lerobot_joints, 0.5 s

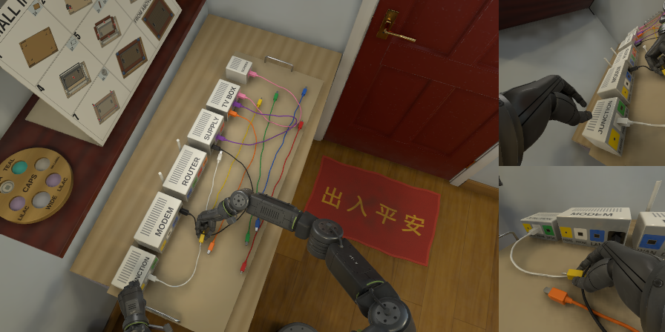R joints 55 25 -57 46 110 -52 -16, 637 -104 27, -27 65 -71, 92 38 0, 2, tips 13 29 104, 14 50 106, 5 37 57, -8 34 51, -18 33 46. L joints 98 50 -116 101 17 -18 82, 629 148 171, 41 -23 -88, -77 44 -47, 4, tips 13 -28 105, 13 -51 105, 6 -37 62, -8 -34 55, -18 -33 50. Torso joints 729. Base. Camera 309 81 1397, 26 -33 -91, -74 -67 3
{"right_j1.pos": 54.8, "right_j2.pos": 24.6, "right_j3.pos": -56.9, "right_j4.pos": 46.1, "right_j5.pos": 110.4, "right_j6.pos": -51.5, "right_j7.pos": -16.4, "right_grip.pos": 3, "right_thumb_x.pos": 12.5, "right_thumb_y.pos": 28.5, "right_thumb_z.pos": 104.3, "right_index_x.pos": 14.1, "right_index_y.pos": 49.9, "right_index_z.pos": 105.6, "right_middle_x.pos": 5.2, "right_middle_y.pos": 37.2, "right_middle_z.pos": 57.2, "right_ring_x.pos": -8.2, "right_ring_y.pos": 33.5, "right_ring_z.pos": 51.2, "right_little_x.pos": -17.7, "right_little_y.pos": 33.2, "right_little_z.pos": 46.3, "left_j1.pos": 97.9, "left_j2.pos": 50.3, "left_j3.pos": -116.5, "left_j4.pos": 101.0, "left_j5.pos": 16.7, "left_j6.pos": -18.4, "left_j7.pos": 82.0, "left_grip.pos": 4, "left_thumb_x.pos": 12.5, "left_thumb_y.pos": -27.7, "left_thumb_z.pos": 105.0, "left_index_x.pos": 13.1, "left_index_y.pos": -50.7, "left_index_z.pos": 105.0, "left_middle_x.pos": 5.6, "left_middle_y.pos": -36.8, "left_middle_z.pos": 62.3, "left_ring_x.pos": -8.1, "left_ring_y.pos": -33.5, "left_ring_z.pos": 55.4, "left_little_x.pos": -17.9, "left_little_y.pos": -32.8, "left_little_z.pos": 50.4, "t1.pos": 729.5, "forward.pos": 0.0, "left.pos": 0.0, "turn_left.pos": 0.0}

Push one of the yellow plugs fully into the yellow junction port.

{"right_j1.pos": 57.0, "right_j2.pos": 32.6, "right_j3.pos": -66.5, "right_j4.pos": 70.2, "right_j5.pos": 101.3, "right_j6.pos": -39.0, "right_j7.pos": 19.7, "right_grip.pos": 0, "right_thumb_x.pos": 13.8, "right_thumb_y.pos": 41.5, "right_thumb_z.pos": 99.9, "right_index_x.pos": 15.6, "right_index_y.pos": 36.1, "right_index_z.pos": 100.4, "right_middle_x.pos": 5.3, "right_middle_y.pos": 37.3, "right_middle_z.pos": 53.2, "right_ring_x.pos": -8.1, "right_ring_y.pos": 34.4, "right_ring_z.pos": 47.9, "right_little_x.pos": -17.7, "right_little_y.pos": 33.8, "right_little_z.pos": 43.9, "left_j1.pos": 98.0, "left_j2.pos": 50.3, "left_j3.pos": -116.5, "left_j4.pos": 101.0, "left_j5.pos": 16.7, "left_j6.pos": -18.4, "left_j7.pos": 82.0, "left_grip.pos": 4, "left_thumb_x.pos": 12.4, "left_thumb_y.pos": -27.2, "left_thumb_z.pos": 105.0, "left_index_x.pos": 12.7, "left_index_y.pos": -50.7, "left_index_z.pos": 104.9, "left_middle_x.pos": 5.6, "left_middle_y.pos": -36.9, "left_middle_z.pos": 61.7, "left_ring_x.pos": -8.1, "left_ring_y.pos": -33.4, "left_ring_z.pos": 55.4, "left_little_x.pos": -17.8, "left_little_y.pos": -32.9, "left_little_z.pos": 50.5, "t1.pos": 729.4, "forward.pos": 0.0, "left.pos": -0.1, "turn_left.pos": 0.0}
